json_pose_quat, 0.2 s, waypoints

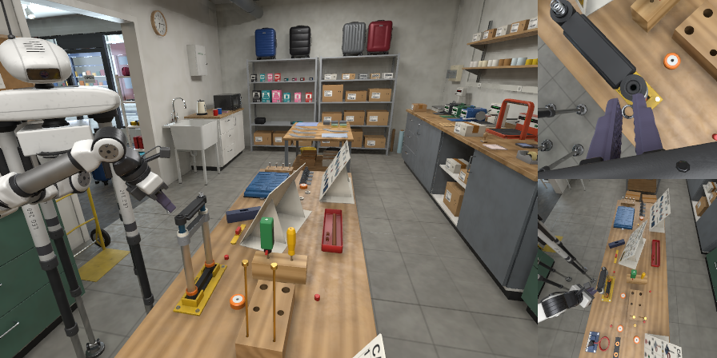R 656 243 354, -13 47 -87, 97 26 -1, 13. Base. Camera 1398 120 685, -80 48 -35, 53 85 -3
{"arm": {"position": [0.656, 0.243, 0.354], "rotation": [0.204, -0.590, -0.766, -0.152], "gripper": 0.013}, "base": [0.000, 0.000, 0.000]}

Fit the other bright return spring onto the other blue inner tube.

{"arm": {"position": [0.666, 0.243, 0.354], "rotation": [0.202, -0.591, -0.766, -0.154], "gripper": 0.000}}
